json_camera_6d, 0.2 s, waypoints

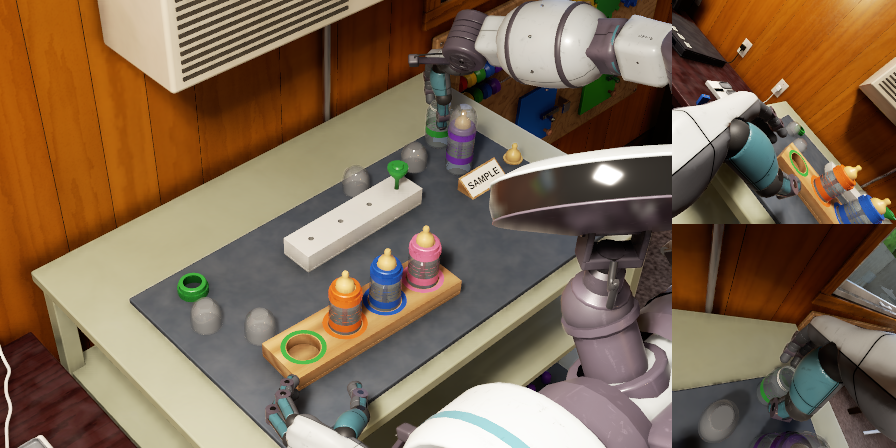R 201 -228 2062, -1 75 66, -8 -66 75, 64, tips 21 16 153, 30 99 154, 6 101 155. L -19 241 1516, 3 -47 88, 100 3 -2, 69, tips 21 -13 154, 30 -102 154, 6 -103 155. Base. Camera 1269, 1 -76 -66
{"right": {"position": [0.201, -0.228, 2.062], "rotation": [-0.996, 0.046, -0.072, -0.084, -0.656, 0.750], "gripper": 0.064, "thumb": [0.021, 0.016, 0.153], "index": [0.030, 0.099, 0.154], "middle": [0.006, 0.101, 0.155]}, "left": {"position": [-0.019, 0.241, 1.516], "rotation": [0.013, -0.883, -0.469, 0.999, 0.027, -0.023], "gripper": 0.069, "thumb": [0.021, -0.013, 0.154], "index": [0.030, -0.102, 0.154], "middle": [0.006, -0.103, 0.155]}, "base": [0.000, 0.000, 0.000]}

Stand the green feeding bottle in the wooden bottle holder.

{"right": {"position": [0.200, -0.219, 2.070], "rotation": [-0.996, 0.044, -0.073, -0.084, -0.657, 0.749], "gripper": 0.055, "thumb": [0.021, 0.020, 0.153], "index": [0.030, 0.094, 0.154], "middle": [0.006, 0.096, 0.155]}, "left": {"position": [-0.019, 0.241, 1.516], "rotation": [0.013, -0.883, -0.469, 0.999, 0.027, -0.023], "gripper": 0.069, "thumb": [0.021, -0.013, 0.154], "index": [0.030, -0.103, 0.154], "middle": [0.006, -0.103, 0.154]}, "base": [0.000, 0.000, 0.000]}
